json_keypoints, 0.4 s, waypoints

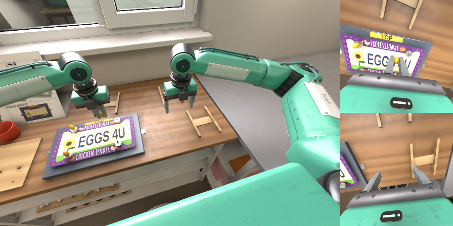R 500 -168 117, 1 0 -100, 0 -100 0, 92. L 557 141 105, 1 0 -100, 1 -100 0, 15. Base. Head -16 48. Camera 131 -22 524, 64 -19 -75, -28 -96 0
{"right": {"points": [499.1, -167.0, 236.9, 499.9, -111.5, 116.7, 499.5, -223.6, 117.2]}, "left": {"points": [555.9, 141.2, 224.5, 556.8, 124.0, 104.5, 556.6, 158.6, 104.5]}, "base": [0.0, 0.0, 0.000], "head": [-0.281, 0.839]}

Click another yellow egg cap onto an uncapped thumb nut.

{"right": {"points": [499.2, -167.5, 236.4, 499.9, -112.1, 116.2, 499.6, -224.2, 116.7]}, "left": {"points": [560.9, 96.2, 204.8, 562.2, 82.4, 84.9, 562.1, 109.1, 84.8]}, "base": [-0.2, 0.0, 0.000], "head": [-0.282, 0.838]}
